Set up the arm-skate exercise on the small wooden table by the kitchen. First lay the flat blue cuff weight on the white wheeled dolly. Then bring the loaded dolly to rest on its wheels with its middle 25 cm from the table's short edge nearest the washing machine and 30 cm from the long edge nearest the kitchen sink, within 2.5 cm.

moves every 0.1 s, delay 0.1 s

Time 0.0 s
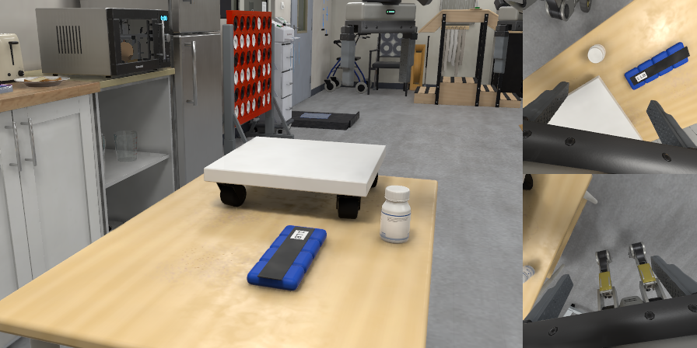C516 R638530548500600500589500545110e705478575 L551530489500600500411500455110e570485420

hold
L496506498499502500500
L491515495499506500500
L484525491498510501500
L479533488497513501500
L476538486496515501500
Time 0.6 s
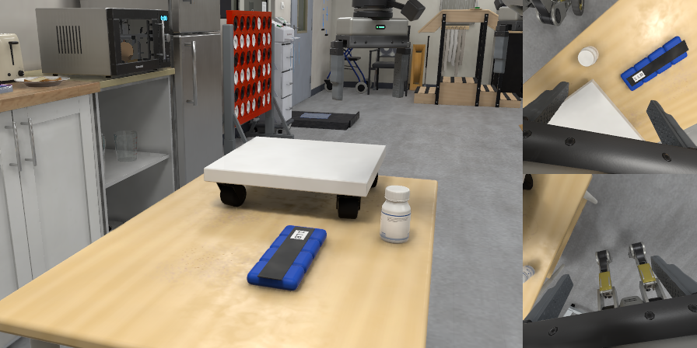C516 R638530548500600500589500545110e705478575 L546538486499600497406499465110e570486419

L475540485496515501500
L475540485496515501500
L475539485495516500500
L475539486495516500500
L475540486496515500500
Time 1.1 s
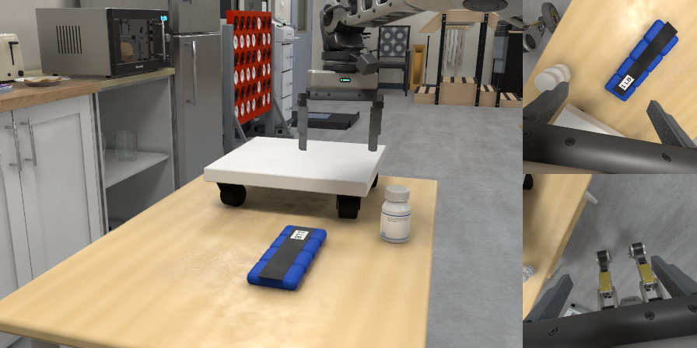C516 R638530548500600500589500545110e705478575 L533560478497599490400497493110e567489421

L474540486496515500500
L474540485495516500500
L476537486496515500500
L479533488496513500500
L483528490496511500500
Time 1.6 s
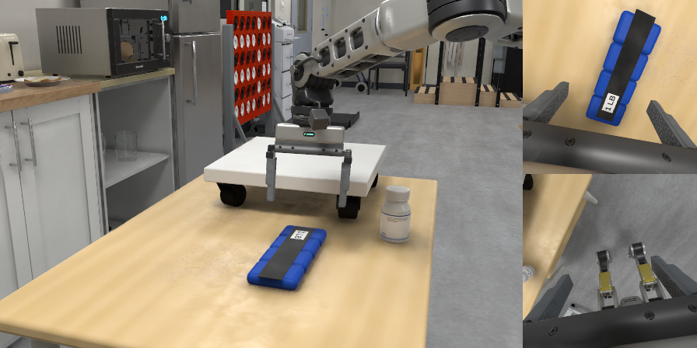C516 R638530548500600500589500545110e705478575 L519580471495598484402498521110e562498426

L486523492497509500500
L491514494498505500500
L496505498500502500500
L499500500
L500499500500500500500
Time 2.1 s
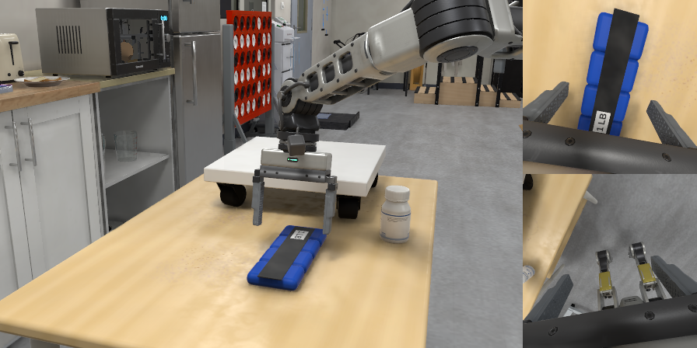C516 R638530548500600500589500545110e705478575 L514589468493598481405500532110e560504428

hold
hold
L500506499
L500515498
L499521496
L499523496
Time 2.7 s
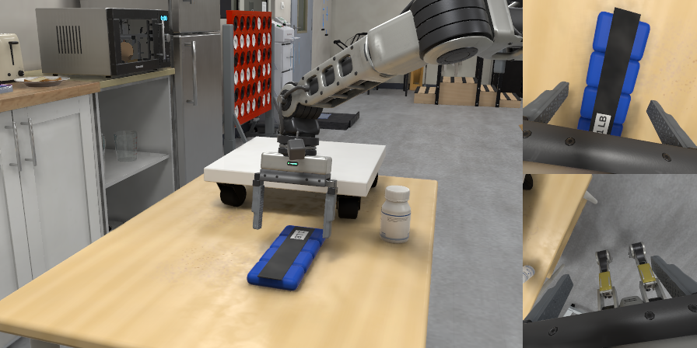C516 R638530548500600500589500545110e705478575 L514592467493598481405500532110e560506429

L500520497
L500516498500500500460
L499509499500500500460
L500505500500500500460
L500504500500500500490
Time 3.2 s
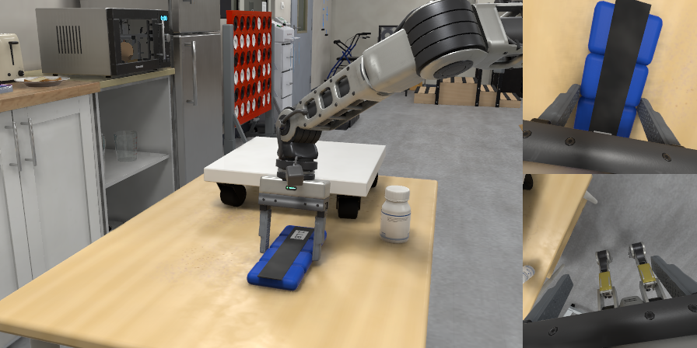C516 R638530548500600500589500545110e705478575 L514600466493598481405500532081e559510430

L500504500500500500490
L500504500500500500490
hold
hold
hold
L500494500
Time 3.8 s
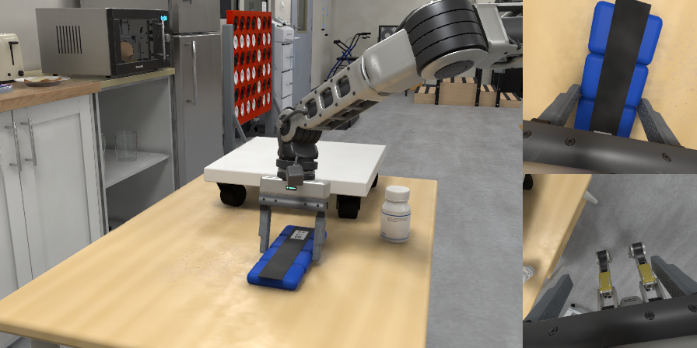C516 R638530548500600500589500545110e705478576 L514600466493598481405500532081e559510431

L500483500
L500468499
L500458500
L500460500
L500468500
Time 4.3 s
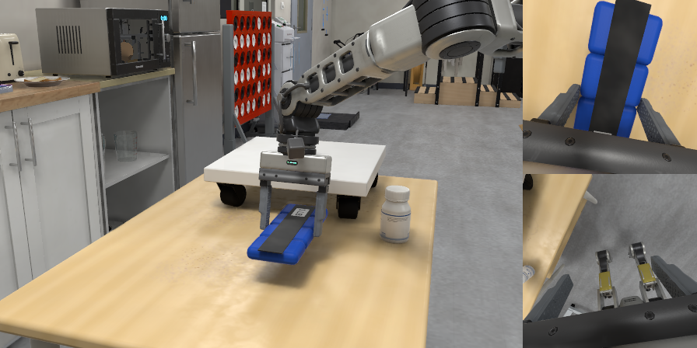C516 R638530548500600500589500545110e705478575 L514587466493598481405500532081e560503428

L500482500
L500493501
hold
hold
L501484509500504500500
L502471519501510499500
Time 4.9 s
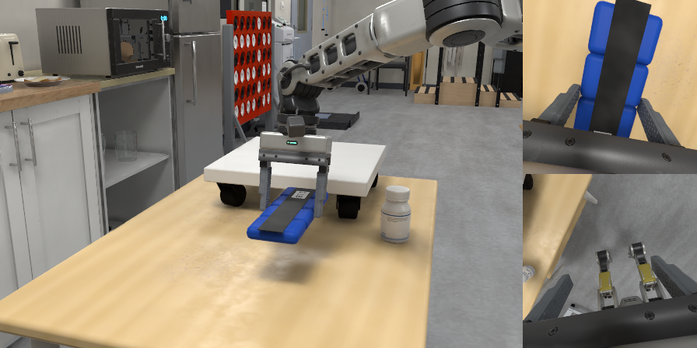C516 R638530548500600500589500545110e705478575 L514581466493598481405500532081e562500427

L503466529501514499500
L504471534501517498500
L504481537502518498500
L504490538502518499500
L505496537502518499500
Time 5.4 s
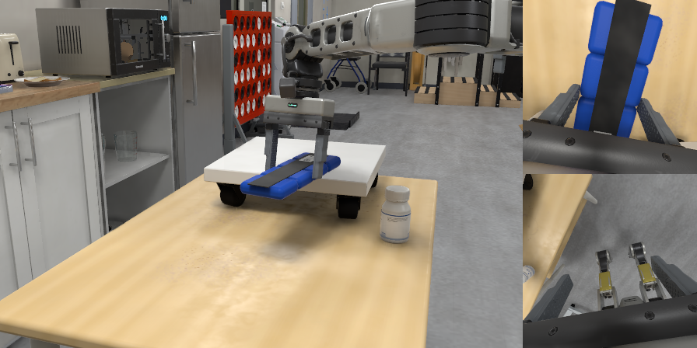C516 R638530548500600500589500545110e705478575 L515568481492598485417501555081e560505429

L505499537502519499500
L504500537501518500500
L504499538501518500500
L504499538501518500500
L504499537501518500500
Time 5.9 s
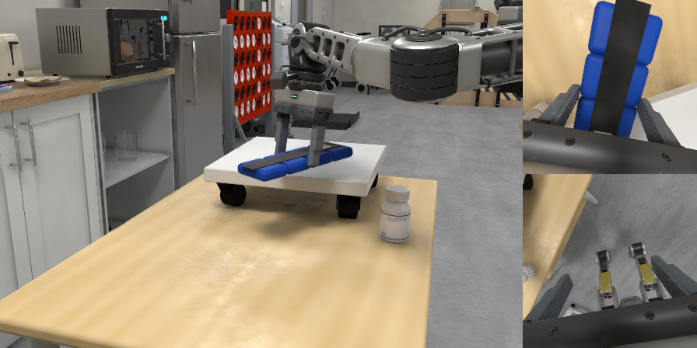C516 R638530548500600500589500545110e705478575 L518567501489599490440501580081e556521442

L505500537501519501500
L505499537501519501500
L505499537501518501500
L504499537501518501500
L504499537500518501500
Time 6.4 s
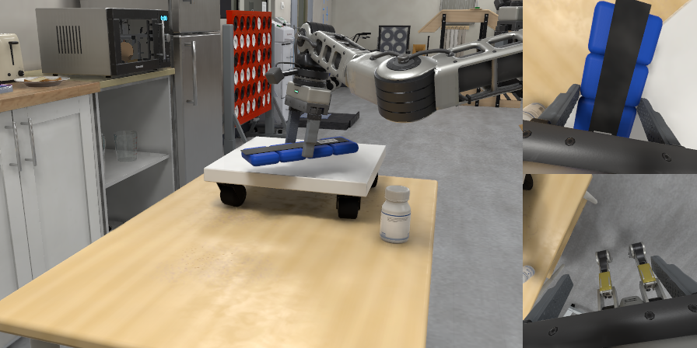C516 R638530548500600500589500545110e705478575 L520568521486599496471499596081e555529458

L504499537500518501500
L505499537500518502500
L505499537501518502500
L505500536501518502500
L504502535500518502500
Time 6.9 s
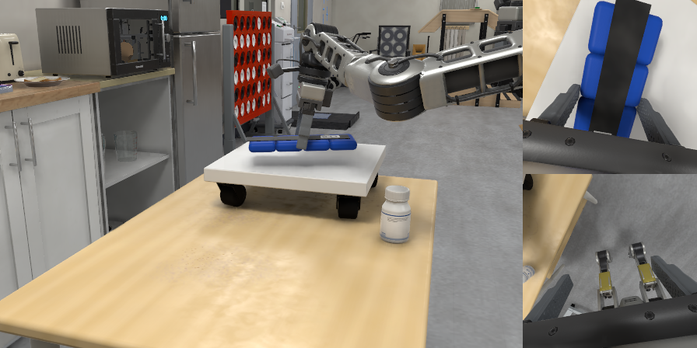C516 R638530548500600500589500545110e705478575 L522568541483599502505499600081e557530474

L503507531500515503500
L503512525500512502500
L502514515500508501500
L502513507
L501509502500501500500
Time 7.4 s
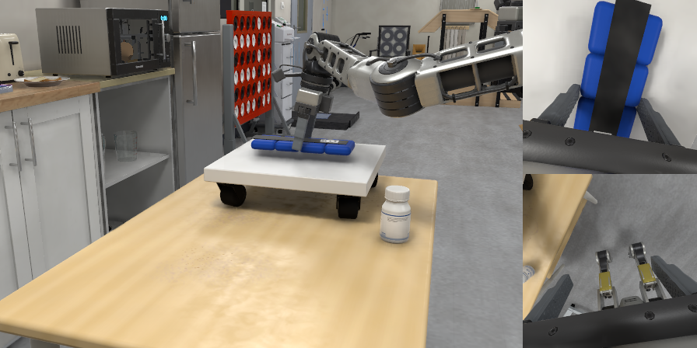C516 R638530548500600500589500545110e705478575 L524573555481598506530500595081e560531486

L500506500500500500529
hold
hold
hold
hold
hold
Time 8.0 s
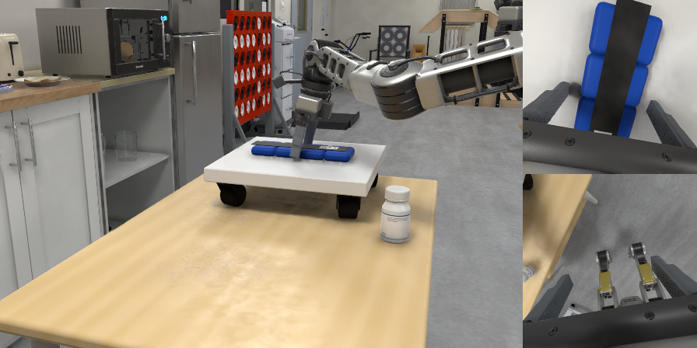C516 R638530548500600500589500545110e705478575 L524576556481598506531500595110e561532486

L500501500
L497506501
L495512502
L496514502
L498516501
L498520501
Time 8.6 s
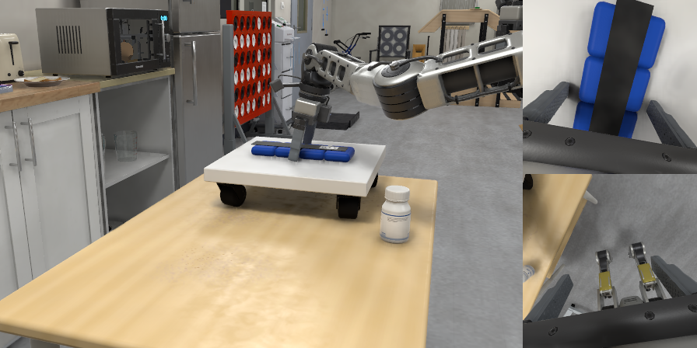C516 R639530548500600500589500545110e705478575 L523578556480598506531500595110e561533487

L498523500500501500500
L496525494
L494525486
L490525474
L487526463
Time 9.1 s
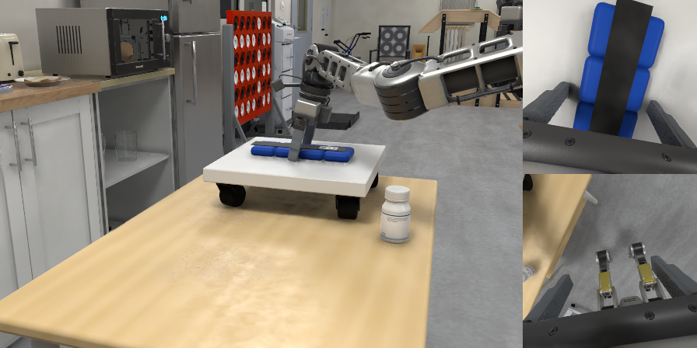C516 R639530548499600500589501545110e705478576 L523578555479598507532500595109e561533486

L484526456
L484526453
L485526452
L485526451
L486526452
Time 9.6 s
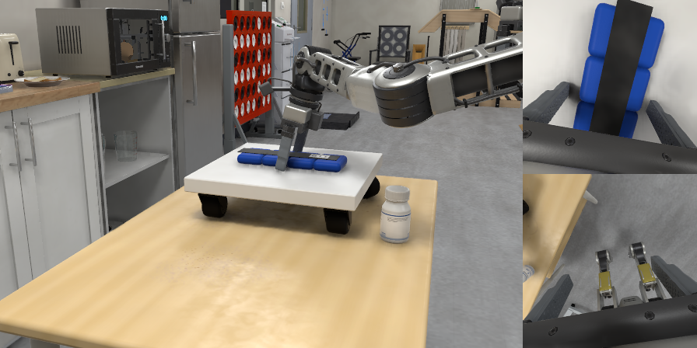C516 R639530548499600500589501545110e705478576 L515578534478597508534500594109e557533467

L487526452
L488526452
L489526451
L489526451
L489526452
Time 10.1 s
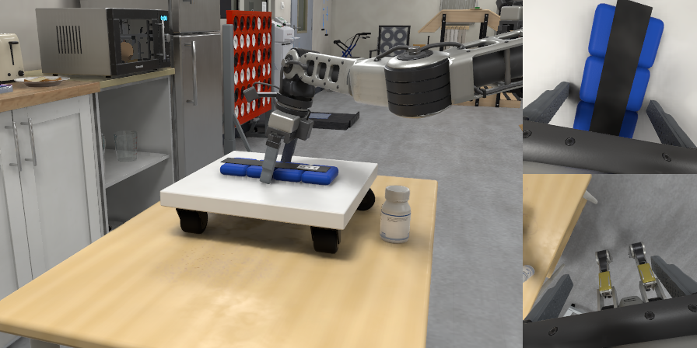C516 R639530548499600500589501545110e705478576 L508578512477597508534500594109e556526447

L489527453
L489527453
L489527453
L489527452
L489528453
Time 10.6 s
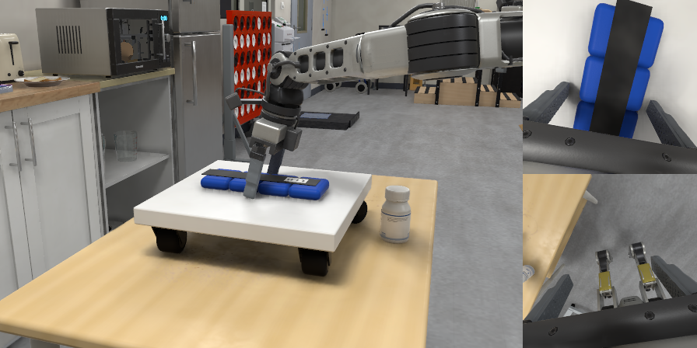C516 R639530548499600500589501545110e705478576 L500578490477597508534500594109e558512433

L489528453
L490528455
L491528456
L492528462
L494528468
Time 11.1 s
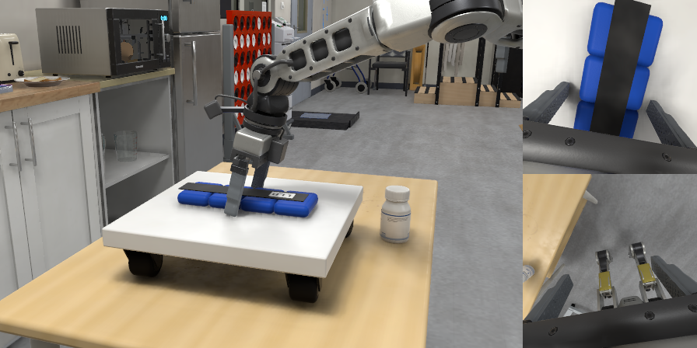C516 R639530548499600500589501545110e705478576 L494578468477597508532500595109e561499428

L496528476
L498528482
L500528490
hold
hold
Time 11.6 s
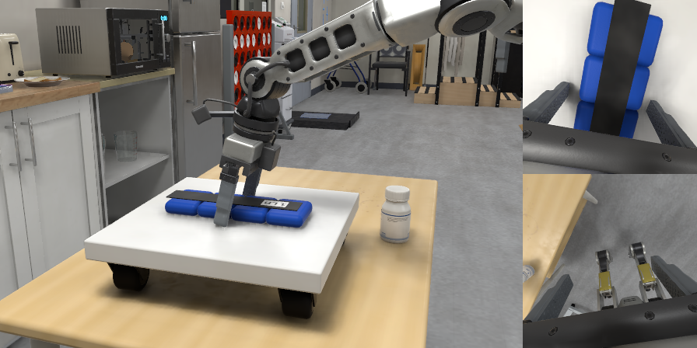C516 R639530548499600500589501545110e705478576 L491578459478597507531500595109e562497427

hold
L500507499
L503507499
L506492499
L511474500
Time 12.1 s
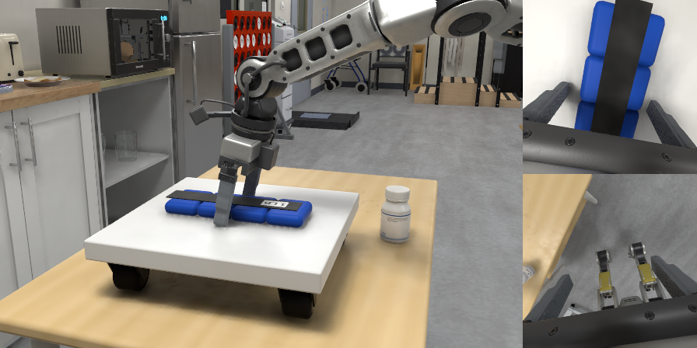C516 R638530548500600500589500545110e705478575 L491578459480598506531500595110e562496427

L519462501
L529465501
L532473500
L529479501
L524485501
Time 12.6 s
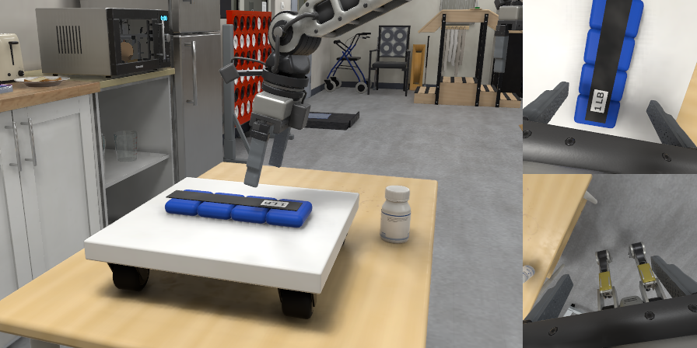C516 R638530548500600500589500545110e705478575 L504561459480598506531500595110e571481421

L518490501e512484497
L510495500
hold
hold
hold
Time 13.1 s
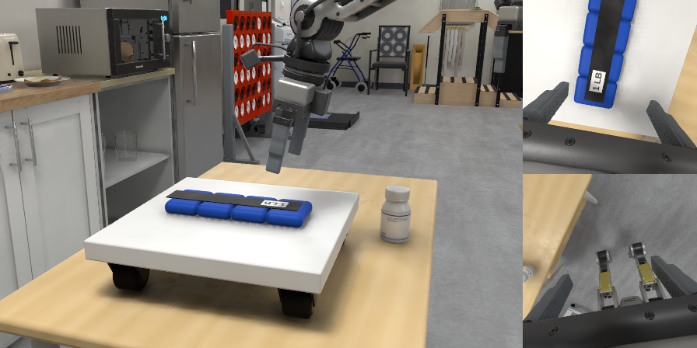C516 R638530548500600500589500545110e705478575 L510557459480598506531500595110e576473420

hold
hold
hold
hold
hold
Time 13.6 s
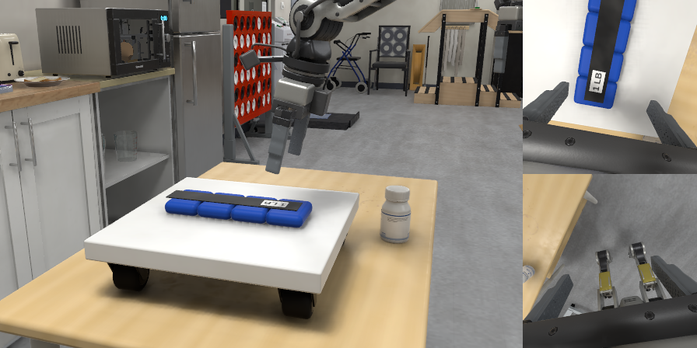C516 R638530548500600500589500545110e705478576 L510557459480598506531500595110e576474420

hold
hold
hold
hold
hold
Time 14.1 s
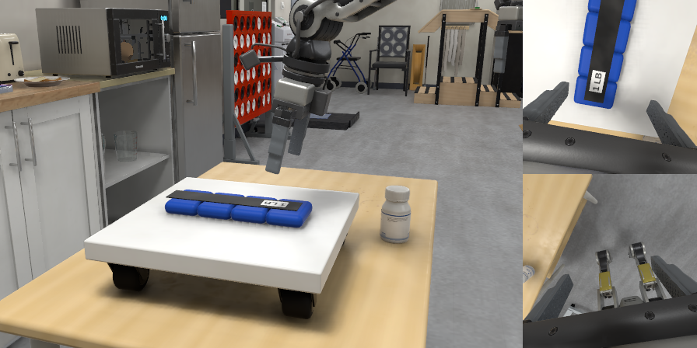C516 R638530548500600500589500545110e705478575 L510557459480598506531500595110e576474420

done
